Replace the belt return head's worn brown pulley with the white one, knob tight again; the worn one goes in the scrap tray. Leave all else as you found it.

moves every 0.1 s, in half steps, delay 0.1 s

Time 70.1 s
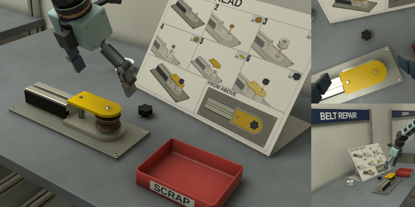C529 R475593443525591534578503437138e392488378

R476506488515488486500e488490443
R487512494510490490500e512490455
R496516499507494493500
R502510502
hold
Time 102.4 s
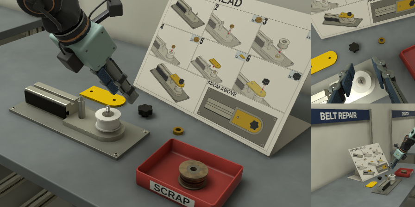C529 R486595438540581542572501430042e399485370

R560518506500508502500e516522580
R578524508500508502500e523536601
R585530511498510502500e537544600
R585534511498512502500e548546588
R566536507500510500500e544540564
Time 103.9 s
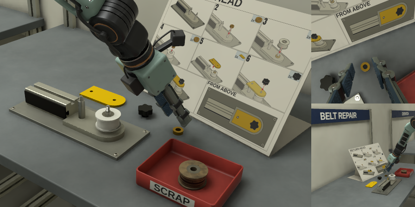C529 R514610442543583535562501421042e413502406

R508532503e504532535
R506522503e501524527
Re500512514
hold
R500500500
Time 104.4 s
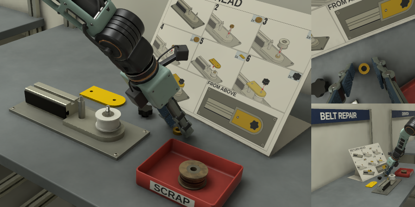C529 R516618443543583535562502421042e414510414

R500500500500500500460
R500500500500500500460
R500500500500500500460
R500500500500500500466
hold
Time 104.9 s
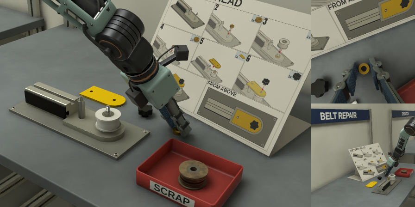C529 R516618443543583535562502421023e414510414

hold
hold
hold
R498486500
R494468499
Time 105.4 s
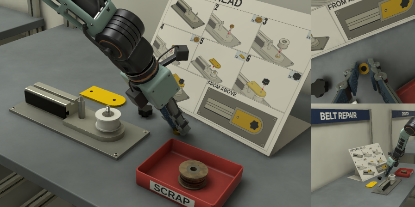C529 R516617443543583535562502421022e414510414

R476454496500496500500
R454448494500494500500
R429446490500492500500
R411450486500490500500
R405454483500490500500
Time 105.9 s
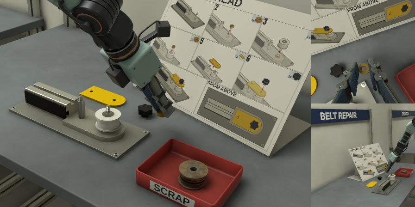C529 R504604441541583538566501425022e404501405

R405456483500490502500e436454403
R409462486497490504500e430472423
R415468487498490502500e414498459
R439490491500490500500e440506481
R468514496500492502500e488498486
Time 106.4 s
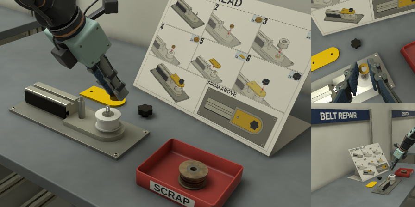C529 R480593437538583541573501431022e383492384

R492520497e514494492
hold
hold
hold
R502504500
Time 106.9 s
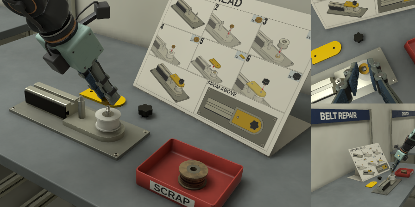C529 R478596437536584542574502433022e382491382

R502510502
R502516500
R500518500
R500518500
R500518500
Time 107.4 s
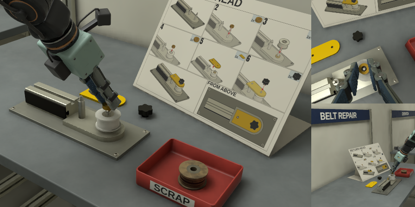C529 R478600437536584542574502433022e386490381

R500518498
R498514500
R500508500
hold
hold
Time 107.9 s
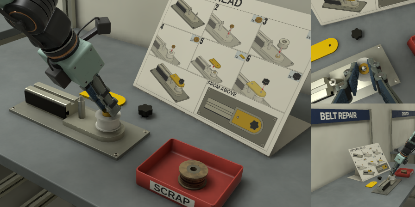C529 R478603437536584542574502433022e390489380

R500502500498500500516
hold
hold
hold
R500496500
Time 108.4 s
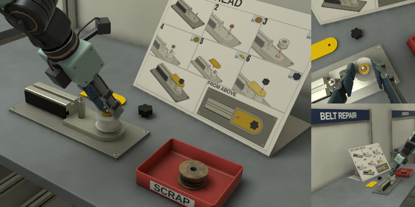C529 R478603437536584541574501433038e390489381

R500486500
R500472502
R499458506
R495452517500498500540
R490474543500496500540e474516522
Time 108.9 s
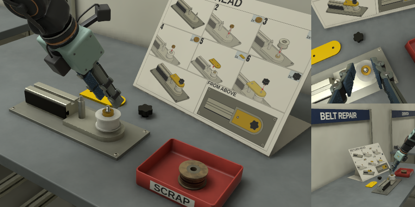C529 R478596438536584541574501433038e384491382

R488502571500494498540e496516534
R484524589500492498540e509516544
R481532594502490500540e511522553
R481534596502490500540
R481536596502490498540
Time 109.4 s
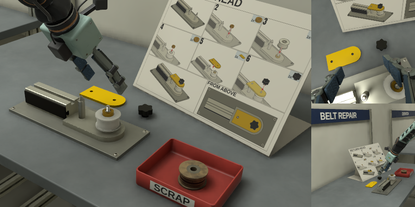C529 R473599459533584544579501439096e382496392

R483538588502490498535
R487540575502490500500
R495536550502492500500
R500530524
R501514506
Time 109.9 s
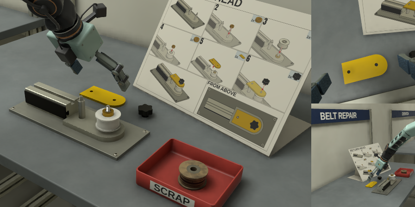C529 R470610478530584546583501445138e384505407

R500504502
R500500500
hold
hold
hold
R502510502
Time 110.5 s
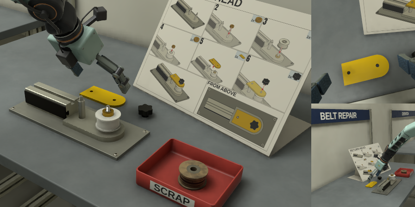C529 R470611478530583547583501445138e385506408

R505522507
R507534509
R507538509500498500500
R505532507
R503522507
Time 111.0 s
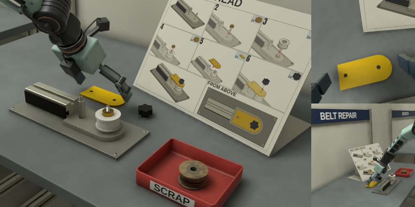C529 R471618480529583547584501445138e387509412

R501510504
hold
R500500498
R500500500500500500467
R500500500
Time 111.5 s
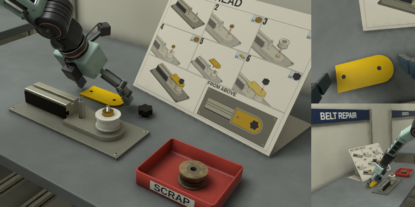C529 R471621480529583547584501445138e388511414

hold
hold
hold
hold
hold
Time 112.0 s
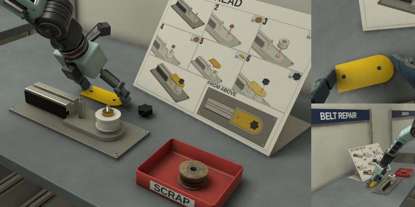C529 R472621480529583547584501445118e388511414

hold
R500486500
R501468496
R506450479
R513440460
R515438436
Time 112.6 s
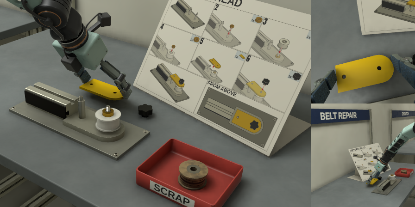C529 R472613477529583547584501446118e387508411

R513440415500500500500
R503448403
R493456401
R487466402
R485478410
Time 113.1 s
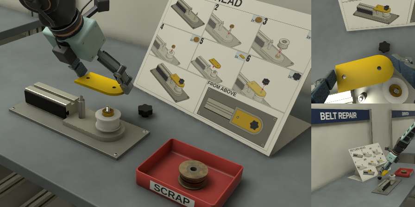C529 R474598453530583548584501446118e388493389

R490502441
R496520475
R501518494
hold
R498500498
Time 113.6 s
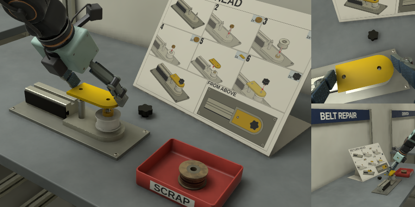C529 R472599443530583547584501446118e390488376

hold
hold
R500504500
R500510500
R500516500
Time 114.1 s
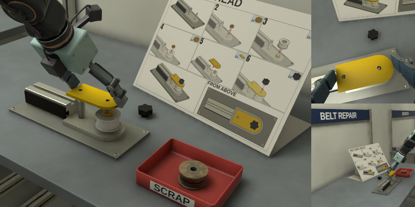C529 R472600442530583547584501446118e390488376

R500518500
R500518500
R500516500
hold
hold
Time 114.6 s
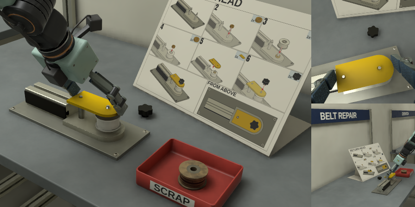C529 R472604443530583547584501446118e395487375

hold
R500502500498500500518
hold
R500500500500500500500
R500500500
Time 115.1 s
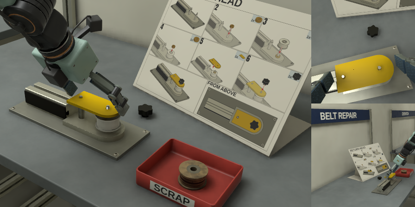C529 R472604443530583547584500446135e395488376

R500498500
R500488500
R502474500500500500460
R511464508497504504460
R521462518492510509460
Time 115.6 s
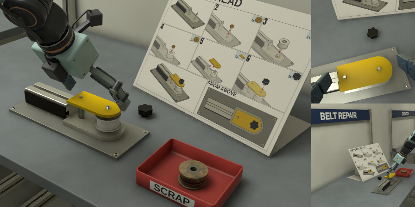C529 R472600443529583547584501445132e393487375

R534480526485516514460
R543500530483520517460
R549514533482522521460
R547514533482522521466
R547512533482522519500
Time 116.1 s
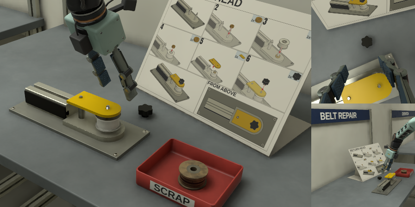C529 R483598451522593530573505432064e389500401

R547512533483522517500
R547512533482522519500
R545514532482522519500
R536522525485522518500
R524528516487518516500
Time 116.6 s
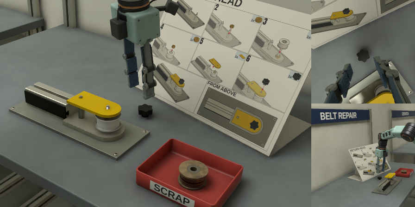C529 R495603459507599509556503417052e407518422

R513526508490514512500
R504520503495508507500
R498508500500504502500
hold
hold
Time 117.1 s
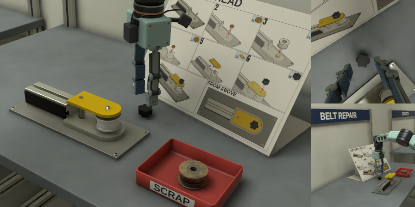C529 R497608461500600501548501412052e417527427

hold
R502512502
R502524502
R500534502
R500538500
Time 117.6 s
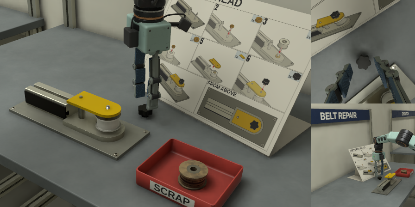C529 R497611461500600502548502412052e417528428

R500534500
R500524500
R500510500
hold
hold
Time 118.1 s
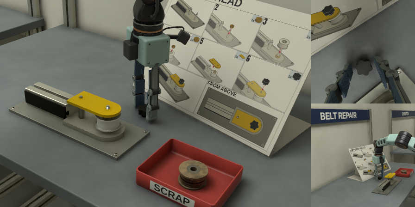C529 R497617461500600502548502412052e417531429

R500500500500500500460
R500500500500500500460
R500500500500500500460
R500500500500500500460
R500500500500500500465
hold
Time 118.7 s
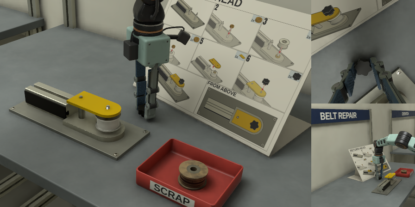C529 R497617461500600502548502412034e417531429

hold
hold
R500488500
R498474498
R492456490500498500500
R481444478
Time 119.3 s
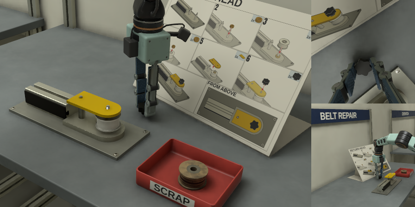C529 R497615461500600502548502412034e417530429

R470434462500496500500
R458434450
R449440442498496502500
R444452437498494502500
R444468435498494502500
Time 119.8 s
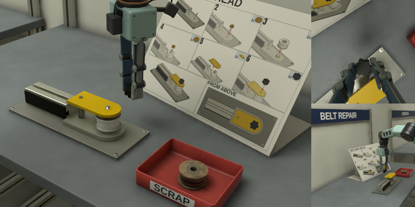C529 R488598450500600502551502414034e406516421

R449482442498496502500
R470502464498496502500
R488518486
R498516498
hold
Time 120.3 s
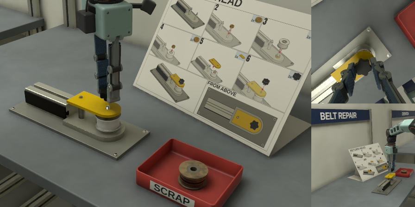C529 R478595438500600502554502416034e396508413

hold
hold
R500504498
R498508498
R498512498
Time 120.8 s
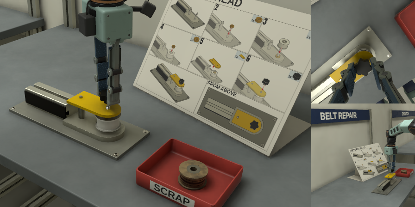C529 R478596438500600501554501416034e396509413

R500512500
hold
hold
hold
R498502500500546500500
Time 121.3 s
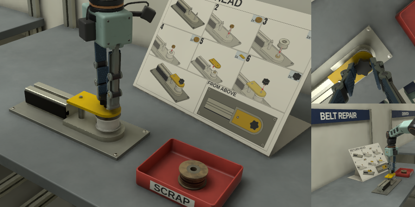C529 R478598438500600501554501416034e396509414

R498500500500592500500
R498500500500608500500
R498500502500608500500
R498500502500608500500
R498500502500610500500
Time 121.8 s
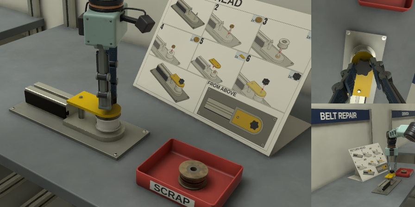C529 R478599438500600501473501404034e393517421

R498500502500610500500e492548533
R498500502500608500500
R498500502500608500500
R498500502502608500500
R498500502502608500500e500544524
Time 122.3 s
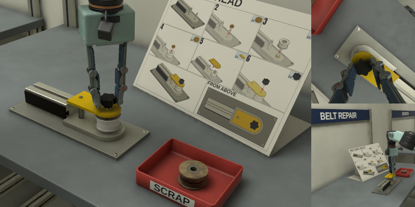C529 R478599438500600501404500474034e391529429

R497502504502608500500
R498502502500608500500e501514506
R500502502502610500500
R500502502502610500500e500496498
R500502502502602500500
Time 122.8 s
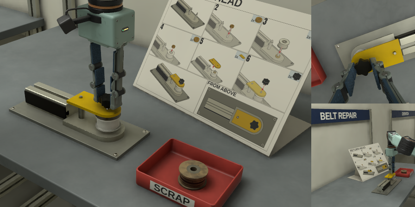C529 R478599437500600501428500569034e391537433

R500502502502562500500
hold
hold
hold
R500502502502500500514
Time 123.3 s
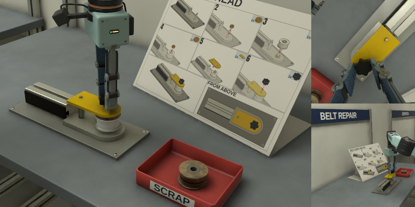C529 R478599437500600501459499591034e391537433

hold
hold
R500500498
R500500498500476500500
R500500498500434500500
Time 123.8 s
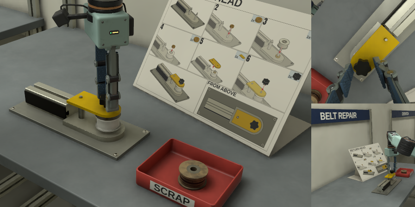C529 R478599438500600502457499590048e391537433

R500500498498404500500
R500500500498396500500
R500500500500394500500e502462478
R502500500500396500500
R502500500500394500500
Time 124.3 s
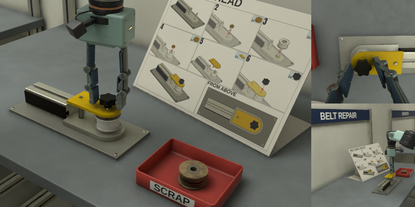C529 R478599437500600501403499522048e392528428

R500498500500394498500
R500498498500396498500e504462474
R500500498500396500500
R502502500500394500500
R500500500500396500500
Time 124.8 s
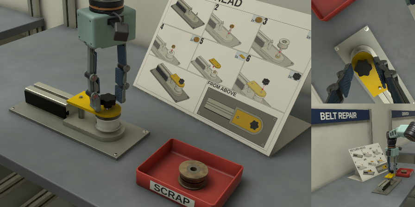C529 R478599438500600501429501430048e394517421

R498500500498396500500
R500500500500394500500
R502500500500394500500
R500498498500394498500
R500498500500396500500
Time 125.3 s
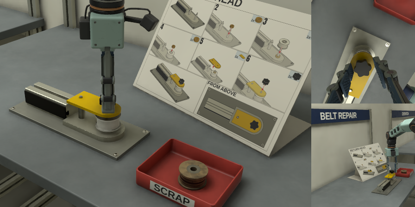C529 R478599438500600501520501402048e398506411

R500500500500396500500
R500500500500394500500
R498500500500396500500
R500500500500394500500
R502500500500394500500
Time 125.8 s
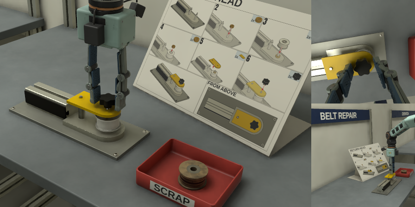C529 R478599438500600501593500464048e404499402

R500498500500396500500e511492484
R500498502500396500500e501498494
R498498502500396500500e498500498
R500498500500396500500e498498498
R500500500500394500500e498498500
